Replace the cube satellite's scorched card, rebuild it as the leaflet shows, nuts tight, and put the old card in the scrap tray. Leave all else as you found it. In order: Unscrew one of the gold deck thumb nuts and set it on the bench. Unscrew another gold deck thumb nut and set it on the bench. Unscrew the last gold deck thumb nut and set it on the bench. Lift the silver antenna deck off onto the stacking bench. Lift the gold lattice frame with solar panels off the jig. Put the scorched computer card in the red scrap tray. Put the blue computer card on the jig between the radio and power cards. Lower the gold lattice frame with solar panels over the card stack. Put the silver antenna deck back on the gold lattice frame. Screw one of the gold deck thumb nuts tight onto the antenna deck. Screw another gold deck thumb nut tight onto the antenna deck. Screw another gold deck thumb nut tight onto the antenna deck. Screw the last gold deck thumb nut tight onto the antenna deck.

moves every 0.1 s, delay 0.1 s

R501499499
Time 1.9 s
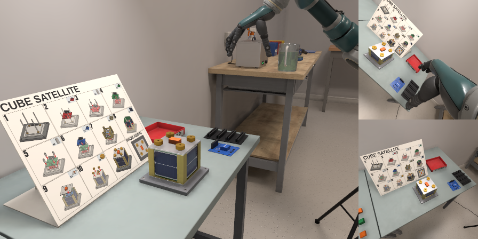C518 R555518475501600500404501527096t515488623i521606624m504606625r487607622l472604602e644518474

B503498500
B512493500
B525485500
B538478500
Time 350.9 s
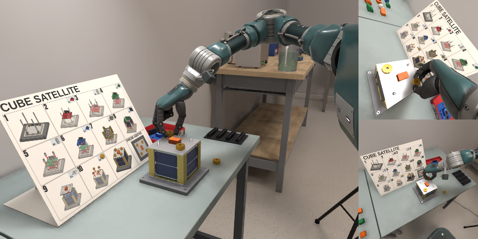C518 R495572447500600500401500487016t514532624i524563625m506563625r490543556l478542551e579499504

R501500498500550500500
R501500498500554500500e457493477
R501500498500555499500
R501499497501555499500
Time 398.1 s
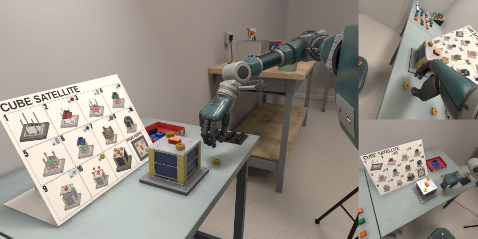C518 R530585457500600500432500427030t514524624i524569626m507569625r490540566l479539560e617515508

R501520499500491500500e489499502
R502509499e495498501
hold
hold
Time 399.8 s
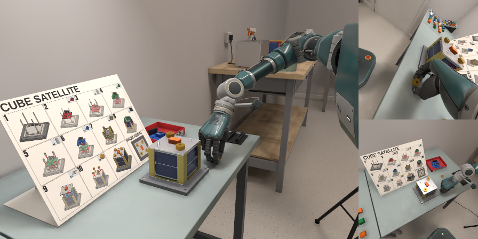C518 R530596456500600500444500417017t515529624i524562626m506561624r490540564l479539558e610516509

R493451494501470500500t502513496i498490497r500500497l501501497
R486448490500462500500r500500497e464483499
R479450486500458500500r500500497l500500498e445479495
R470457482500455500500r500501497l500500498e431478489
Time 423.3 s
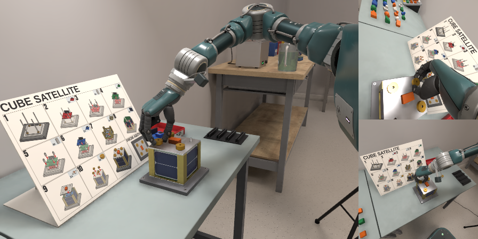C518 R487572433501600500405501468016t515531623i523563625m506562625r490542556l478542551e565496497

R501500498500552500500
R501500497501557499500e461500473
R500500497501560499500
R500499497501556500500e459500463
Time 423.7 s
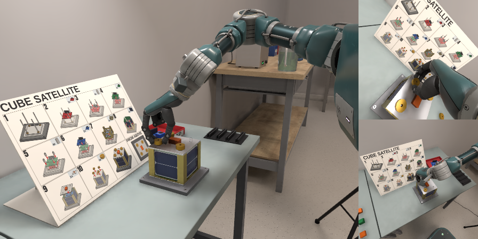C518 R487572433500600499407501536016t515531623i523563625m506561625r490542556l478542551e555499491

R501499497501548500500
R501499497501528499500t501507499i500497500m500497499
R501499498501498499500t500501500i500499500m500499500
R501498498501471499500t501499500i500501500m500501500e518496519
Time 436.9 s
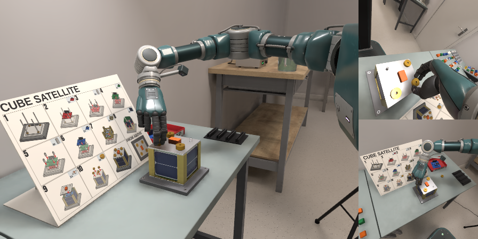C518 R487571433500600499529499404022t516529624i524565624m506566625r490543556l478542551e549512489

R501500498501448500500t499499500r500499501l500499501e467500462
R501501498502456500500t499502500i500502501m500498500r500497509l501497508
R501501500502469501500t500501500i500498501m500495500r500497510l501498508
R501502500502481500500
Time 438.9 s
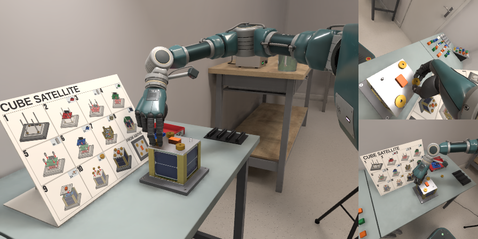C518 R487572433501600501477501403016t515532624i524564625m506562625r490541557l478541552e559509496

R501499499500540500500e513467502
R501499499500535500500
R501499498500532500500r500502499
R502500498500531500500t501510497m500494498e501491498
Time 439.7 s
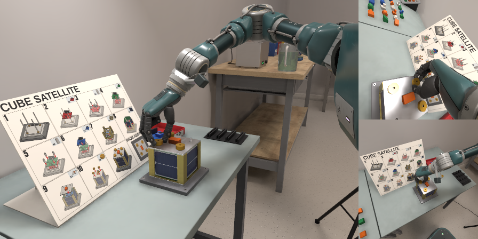C518 R487572433501600500404501471016t515532624i524564625m506563625r490543556l478542551e565496497

R500500498500553499500t502512496m500493497e469501480
R500499498500559499500
R500499498501561499500i499493498e456498462
R500499497501555500500
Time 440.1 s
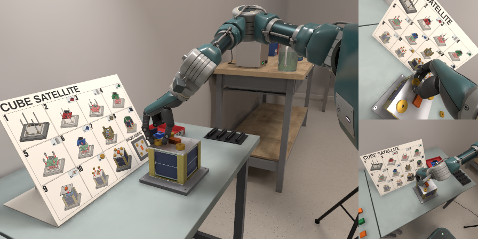C518 R487572433500600499408501539016t515531624i523563625m506562625r490543556l478542551e554496490

R501499497501546500500i499494498
R501499498501522499500t501506498i499498499m500497499
R501498499501493499500t501500500i500501500m500499500e503496502
R501498499500466499500t501499500i500501500m500501500
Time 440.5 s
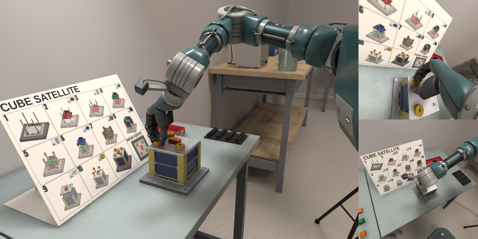C518 R487572432499600500446500584016t514531624i524563625m506562625r490543556l478542551e542497479

R501497499500451500500t501499500i500502500m500502500
R501498500500444500500t500498500i500502500m500502499e540501536
R502498500500442500500
R501498500500445501500i500500501
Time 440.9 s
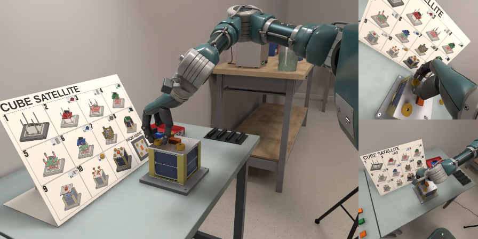C518 R487571433500600500408500540022t515528624i524565625m506564625r490543556l478542551e553496489

R501500499500452501500m500502500r500499502l500499502e527496516
R501500499500458500500l500499503
R500499499500462500500i500500499l501499502
R500499500499466500500r500500502l501500501
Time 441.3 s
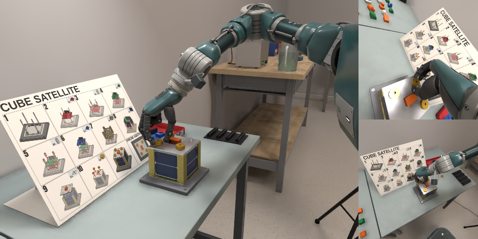C518 R487571433501600501404501472023t515528624i524565626m506566624r490542557l478541553e564494496

R500500501499468500500l500500501e503517506
R500500500500468500500t500498500r500499501l500500501
R500500500500465500500t500499500r500499503l500500502
R501500498500462500500r500500502
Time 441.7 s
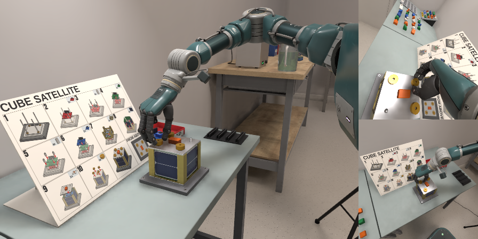C518 R487571433500600501427501432024t515527624i524566625m506566624r490542559l478540554e566499498

R501500498500459500500r500500502l501499501
R501500498500453500500
R500500498500446500500m501500501r500500502l500500501e467519479
R500500498500442500500i500500501r500500502l500500502
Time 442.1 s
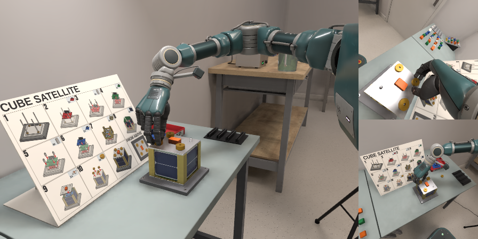C518 R487571433500600501475501403024t515527624i524566625m506566624r490541562l479540556e560509496

R500499498500441500500e459505465
R501499498501441500500r500499501
R500499498501443501500r500499501l500500501
R500501499501450500500r500500502e471499464
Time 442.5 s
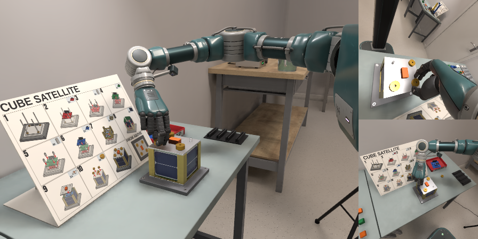C518 R487571433500600499553499415024t515527624i524566626m507566625r490541564l478540558e544513484

R500502500502460500500t500502501i500495500m500496500r500500502l501499502
R501501500502473500500t500504501i500494500m500495500
R501501499502485500500t500505500m500495500
R501501500501494500500t500503499i500497499m500499499
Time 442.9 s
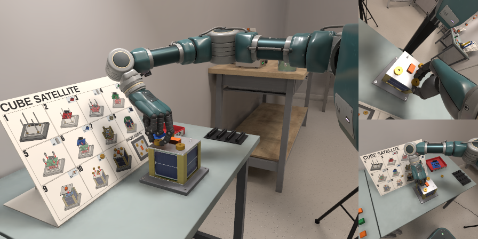C518 R487571432500600499591499458020t515528625i524563626m507563626r490541566l479539560e535512473

Rt500508497i499495498m500498498r500500499l500501498
Rt501512497i499493498m499496498r500500497l500500497
Rt501513496m499495498l501500497
Ri499492498r500500497l501500497
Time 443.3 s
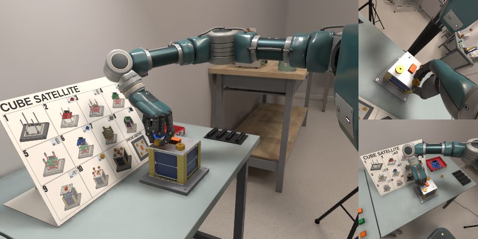C518 R487572433500600499593499463018t515530624i524562626m506562625r490541565l479539558e534513472

R501500499501508500500t502513496m500494498r500500497
R501500499501521500500t502509498i499493498m500496499r500500497l500500498
R501500499500533500500r500500497l500500498
R501500500499539501500t502510498l500501498
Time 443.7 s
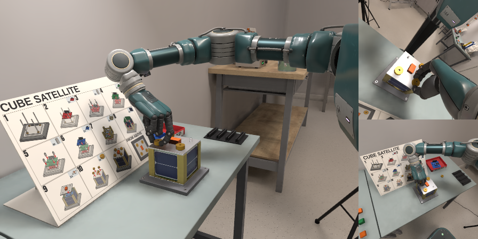C518 R487572433501600500588500452017t514530624i524562626m506562625r490540561l479539555e536513474

R501500500500542501500t503512497m500495498r500501497l500501498
R501500500500543500500t503513496i498493497l500501498
R501500499499536500500t504514496i498492497m500494498
R501500499499525500500r499501499l500501499
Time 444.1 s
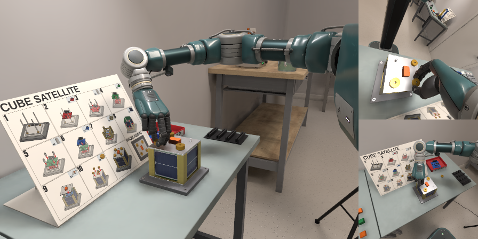C518 R487572433500600501548500412017t514530624i524562626m506562625r490541558l479540552e545515485

R501500499500517500500r499501499
R501500499500514500500l500501499
R501500500500514501500
R501500500500514501500
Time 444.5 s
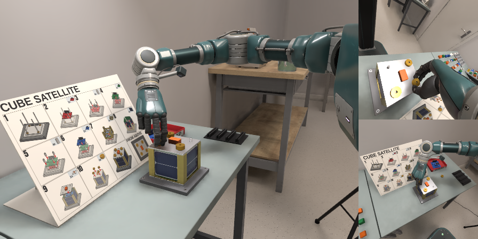C518 R487572433501600500521500402017t514530624i524562625m506562625r490542557l478541551e551516490

R501500500500521500500
R501500500500531500500
R501500500500539500500
R501500500500542500500
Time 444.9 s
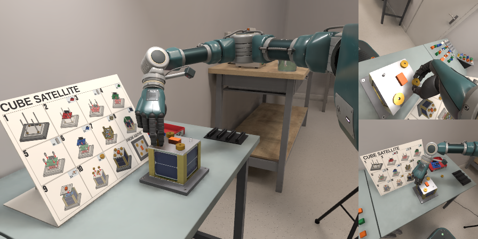C518 R487572433500600500491500400017t515530624i524562625m506562625r490542556l478542551e557515495

R501500499500541500500e518461508
R501500499500539501500e512452502
R501499499500537501500e509454498
R502500499499534500500
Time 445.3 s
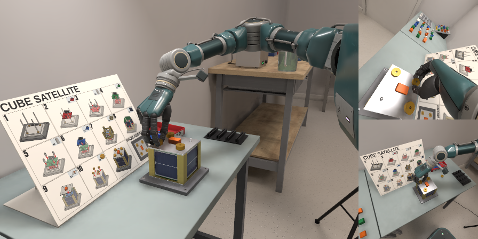C518 R487572433500600500439501421017t515530624i524562626m506562625r490542556l478542551e565503498

R502500499500531499500e502491499
R502500499500533499500e502512504
R501500499500537500500e497520503
R501500499500535500500m500492497r500501499
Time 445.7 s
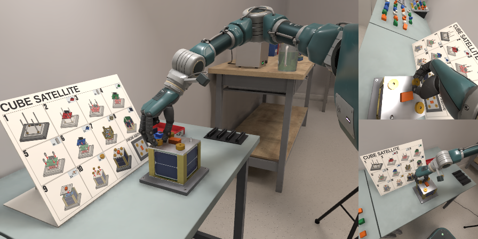C518 R487572433501600500410501456017t514531624i524562625m506563625r490542556l478542551e566498498

R500500500501526500500
R500500500501518500500
R501500499500499500500
hold
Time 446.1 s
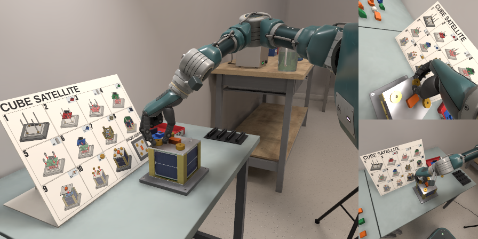C518 R487572432500600500400500492016t515531624i524561625m507564626r490543556l478542551e563501497

hold
hold
hold
R500499500500497500500t502511497i498493498
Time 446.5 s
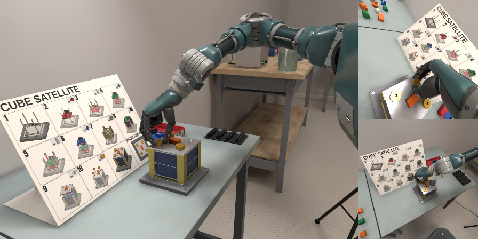C518 R487572432500600499401500486016t515531624i524561625m507563625r490543556l478542551e564502498

R500499501501493500500t501505499i499497499m500496499
Rt500499500i501500500m500501500
R500500500i500501500
Rt499499500i500501500m500502500
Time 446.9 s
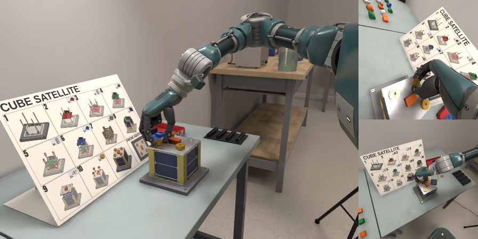C518 R487572433500600500402500480019t516529624i525562626m507564626r490543556l478542551e565501498

Rt499498500i499502500m500503500
Rt499497500i500503500m500504500
hold
Rm500501500
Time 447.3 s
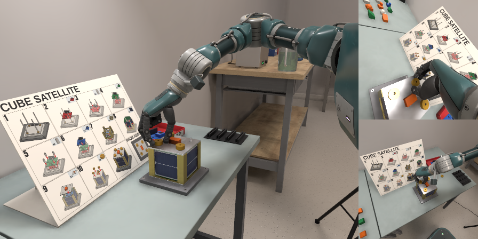C518 R487572433500600500402500480024t516527624i524565626m507568626r490543556l478542551e565501498

R501499498t499498500
hold
Rt499498500
Rt500498500
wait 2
Rt500503501i499494500m499494500r500497510l501497509
hold
Rt500504500m500494499r500499508
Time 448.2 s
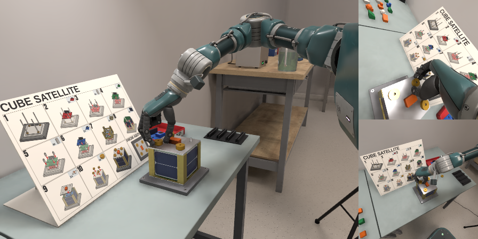C518 R487572433500600500402500480022t515527625i524563626m506565626r490540561l479539556e565501498

Rm500499499
Rt500506498i499495498m500497498
Rt501512497i499493498m500495498r500500497l500500498
Rt501515496i499491497m500493498l501500497
Rr500500497
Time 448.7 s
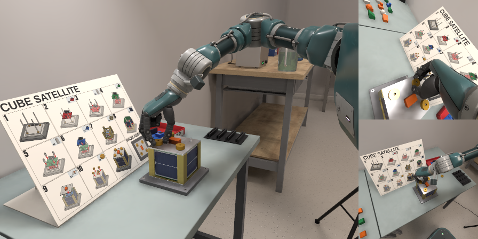C518 R487572433500600500402500480017t516530624i524561626m506562625r490540564l479539558e565501498

Rr500500497l501501497
Rt500510497i499494498m499496498
Rr500500497l500500498
Rr500501497l500500498
Rl500500498
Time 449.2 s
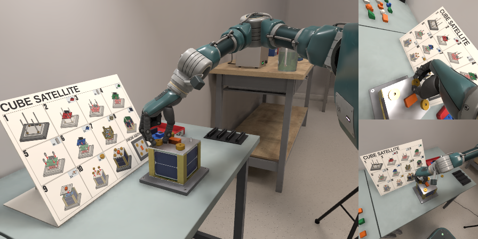C518 R487572433500600500402500480017t516530624i524561626m506562625r490540560l479539555e565501498

R500499499500502500500
R500499499500513500500r500501498l500501498
R501499498500526500500e487498492
R501499498500534500500
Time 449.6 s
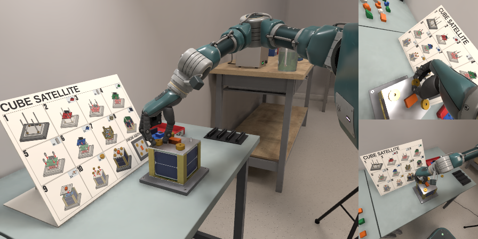C518 R487572433500600500401500486017t515530624i524561625m506562625r490541558l479540553e564502498

R500499498500536500500t503510498r499501499l500501499
R500499498500536500500e475499482
R500499499501535499500
R500499499501527499500t506512497i498494498m500494498r500501499
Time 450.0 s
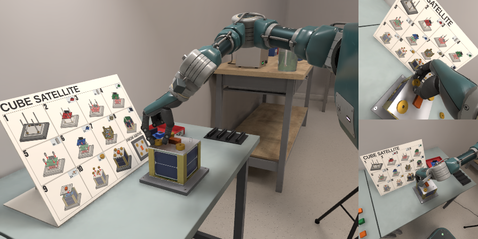C518 R487572432500600499406500534016t512530624i525560625m506562625r490542556l478541551e555501492

R501499499500519500500t507513496i498493498m500493498
R501499499500500500500t509515496
hold
Ri498491497
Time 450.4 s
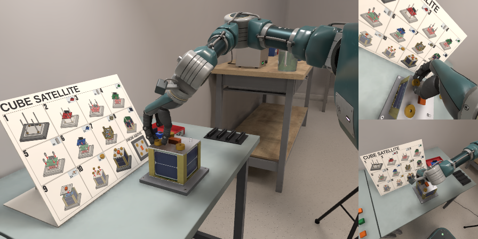C518 R487572432500600500417500556016t511530624i525561625m506562625r490543556l478541551e550501488

R500500498
hold
Rt508514496m500495498
R501500499500498500500t504507499i499496499m500498499
R502500500500494501500t499500500i500501500m500501500
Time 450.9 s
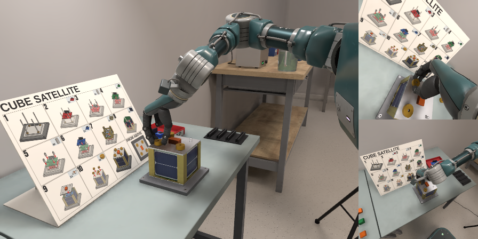C518 R487572433500600500415500552016t513530624i525561626m506561625r490543556l478541551e551501488

R503500500500493501500t500499500
Rt500499500i500501500m500502500
Rt500498500i500501500m500502500
Rt500496500i500503500m500503500
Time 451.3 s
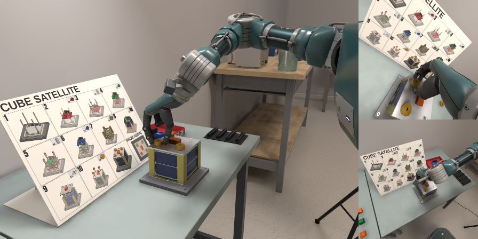C518 R487572433499600500411500546020t512528624i525563626m506564625r490543556l478541551e553502490

R501500499i500504499m500503500
hold
Rt501500500i499503500r500499502l501498502
R500500500t502501500i499501500m500501500r500498506l501498505
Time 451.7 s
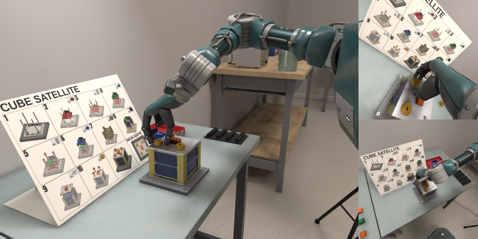C518 R487572433500600500411500546027t512525624i525567625m506567625r490543556l478541551e553502490

Rr500499504l500499504
Rr500497504l500501504
Rt501500500r500498504l500500504
Rl501499504
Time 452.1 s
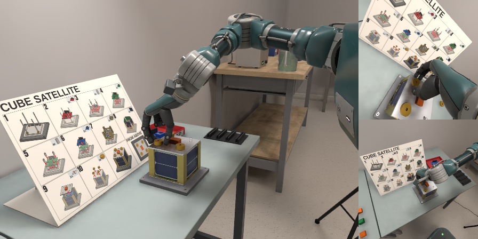C518 R487572433500600500411500546027t514526624i524568625m506567625r490540562l478540556e553502490

hold
R501497499t501499500i500501500m500502500r500501501
R501487499r500501501
R502478501500498500500t500499500i500501500r500501501e507487502
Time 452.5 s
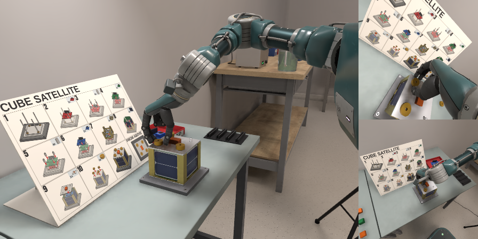C518 R487571433500600500411500547028t515525624i524568625m506569625r490540565l479539559e553502490

R505475509500490500500
R509479521500481500500r500500501
R515489536500471500500
R518498544500465500500e568510535
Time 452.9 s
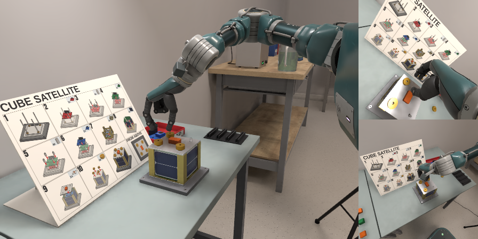C518 R489563439500600500405500530029t515525624i524569625m506569625r490540566l479539560e561498495

R518505543500464500500e564510527
R515506537500465501500e553511518
R514508533500467501500e543512512
R513509533501468501500
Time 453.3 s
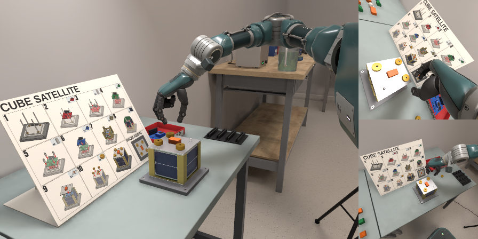C518 R496565456500600500402500481029t515525624i524569625m506569625r490540566l479539560e586502506

R513510532501469500500
R513511532501468500500
R513513533500467500500e510520503
R514515534500465500500e503523502
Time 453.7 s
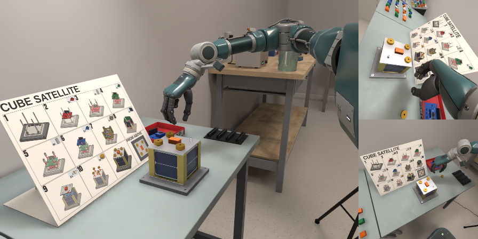C518 R502569469500600500419501441029t515525624i524569625m506569625r490540566l479539560e596507509

R516521536500462500500e495521501
R516526537501459501500
R514533532501460501500
R510539524501464500500
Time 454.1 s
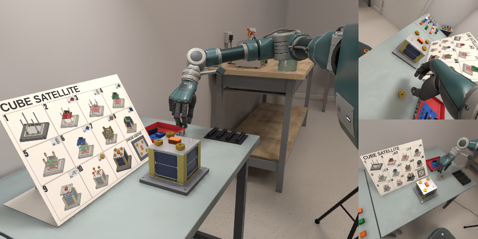C518 R508578484500600500460500408029t515525624i524569625m506569625r490540566l479539560e595515509

R506537514501474500500
R503529506501486500500
R502516501501495500500
hold
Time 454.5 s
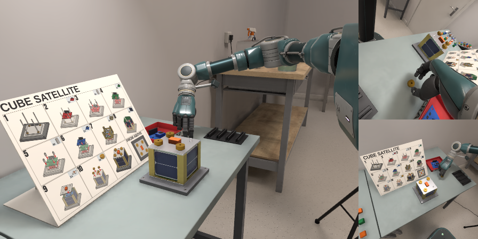C518 R510592490500600500490500401029t515525624i524569625m506569625r490540566l479539560e587520507

R501501498
hold
hold
hold
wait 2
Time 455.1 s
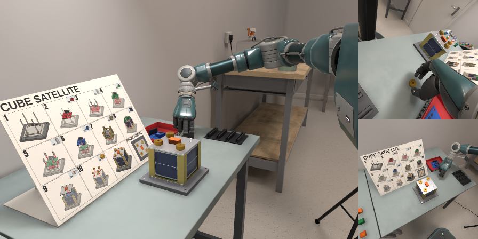C518 R510593490500600500490500401029t515525624i524569625m506569625r490540566l479539560e586521507

R500498499
hold
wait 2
R501506498
R501513497t500503500i500498500m500498500
